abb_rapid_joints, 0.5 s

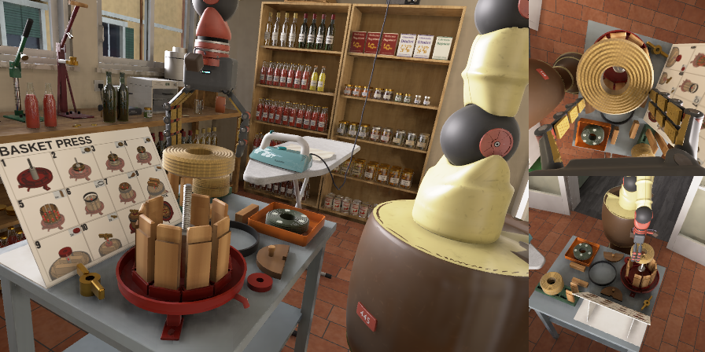R joints 24 1 30 94 0 55 97, 506 -208 298, 0 -1 -100, 87 -50 0, 123. Torso joints 255. Base. Camera 644 466 460, -36 -89 -29, -93 34 11
MoveAbsJ [23.6,0.6,30.1,94.3,-0.5,54.8,96.8], vmax, fine, tool0;
g_MoveTo 122.9;
Set_torso [255.0];
Set_base [0.0,0.0,0.0];

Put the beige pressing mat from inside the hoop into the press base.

MoveAbsJ [21.8,3.3,33.2,95.0,0.2,47.9,118.7], vmax, fine, tool0;
g_MoveTo 113.7;
Set_base [0.0,-0.1,0.0];
